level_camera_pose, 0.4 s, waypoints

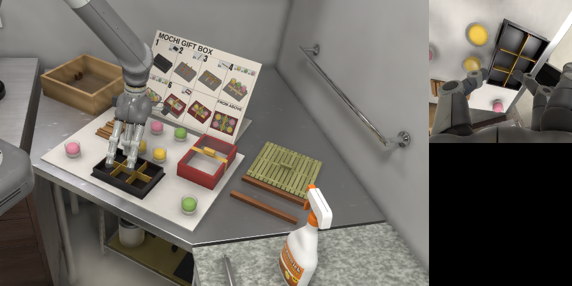R -153 749 906, -2 100 -8, -15 -8 -99, 52, tips 0 -39 176, 30 124 158, 0 37 178, -30 118 162. Camera 845, 8 62 78, 99 -12 0
R462687477498600492485492401052t500500500i500500500m500500500r500500500

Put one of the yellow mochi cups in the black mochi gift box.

R464689494500600498532498405054t500499500i500501499m500501500r500506494
